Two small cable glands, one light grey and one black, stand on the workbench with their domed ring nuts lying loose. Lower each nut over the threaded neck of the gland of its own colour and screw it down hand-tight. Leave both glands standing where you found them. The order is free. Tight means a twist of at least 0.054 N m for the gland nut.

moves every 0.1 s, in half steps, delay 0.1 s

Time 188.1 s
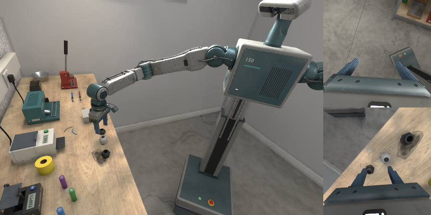C533 R437649415501600501483502401062e485588491 L697600333485597479434506575110e779517388

R483520547499404498500
R488512532500434500500
R495504517500468500500
R500498504
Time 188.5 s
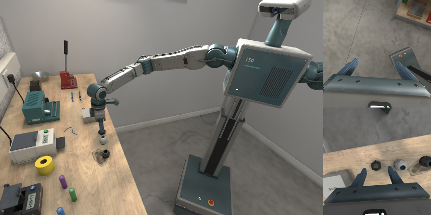C533 R434653423501600502541501409062e484582496 L697600333485597479434506575110e779517388

hold
hold
hold
hold
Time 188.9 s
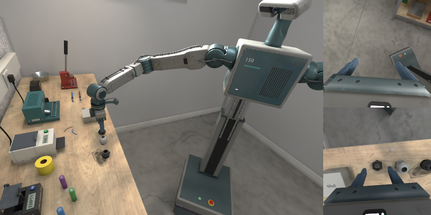C533 R433653424501600502544501410062e484582496 L697600333485597479434506575110e779517388

R503496503
hold
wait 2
R503516501
R503532501498500501500
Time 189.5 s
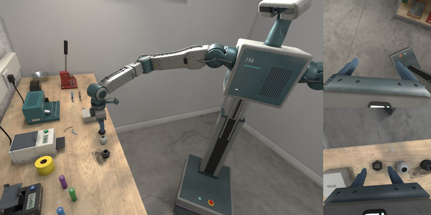C533 R434653424501600502544501410062e484582496 L697600333485597479434506575110e779517388

R503540501496500501500
R501534502
R501526502
R503516501
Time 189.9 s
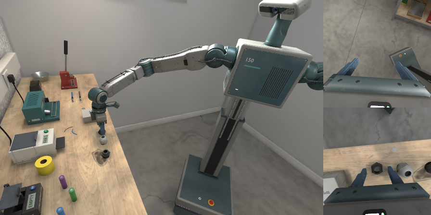C533 R434660424501600500544500410062e486587496 L697600333485597479434506575110e779517388

hold
R503500501
hold
R501498502500500500462
hold
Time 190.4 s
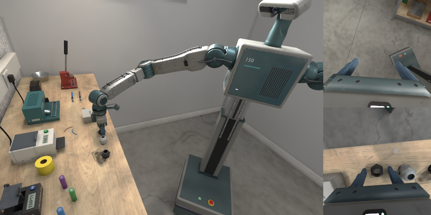C533 R434662424500600500544500410062e487590495 L697600333485597479434506575110e779517388

hold
hold
hold
hold
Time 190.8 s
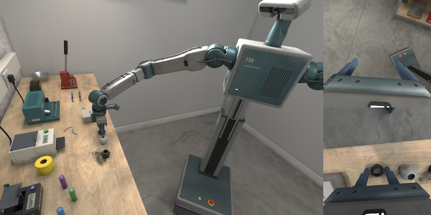C533 R434662424500600500544500410039e487590495 L697600333485597479434506575110e779517388

hold
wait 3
R503474501502480499500
R503450501504456499500
R502434499505426496500
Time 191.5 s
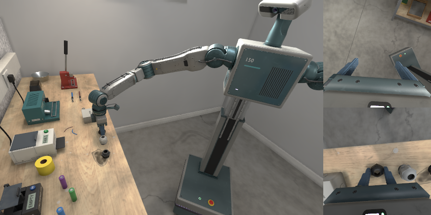C533 R434661424501600500547500412038e487589495 L697600333485597479434506575110e779517388

R507436495504404494500
R513442484502390495500
R520452473500386496500
R526466461498386494500
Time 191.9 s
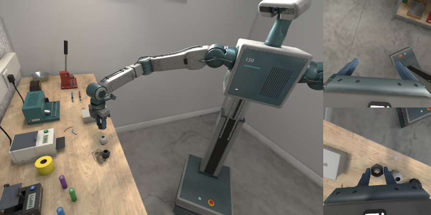C533 R435650422502600504586500449038e484583495 L697600333485597479434506575110e779517388

R529480453496386495500
R532492448497384497500
R532496448495384498500
R534498447495384498500
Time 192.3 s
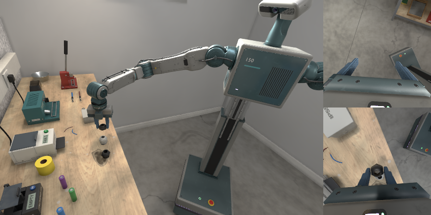C533 R439646414502600504598497519038e485589490 L697600333485597479434506575110e779517388

R534496447495386498500
R534496447496386500500
R534496447497386499500
R534498447497384499500
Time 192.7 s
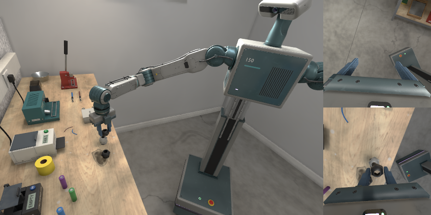C533 R445646404501600502561497579038e488598482 L697600333485597479434506575110e779517388

R534498447497384499500
R532500448496384501500
R530504448496386501500
R525516459496390501500
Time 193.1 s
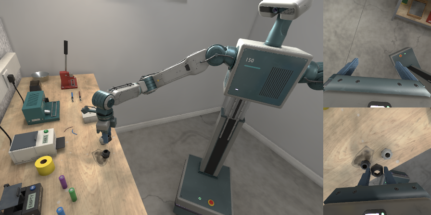C533 R451646394501600501492499600038e492606473 L697600333485597479434506575110e779517388

R519526470498402501500
R512522485498434501500
R507510495500468500500
hold
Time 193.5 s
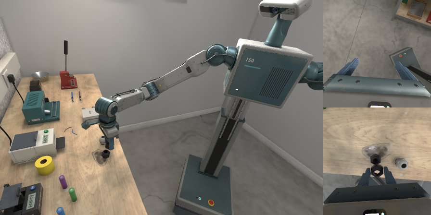C533 R454650388500600500437500578038e495612467 L697600333485597479434506575110e779517388

R501498502
hold
R500498500
R490502491
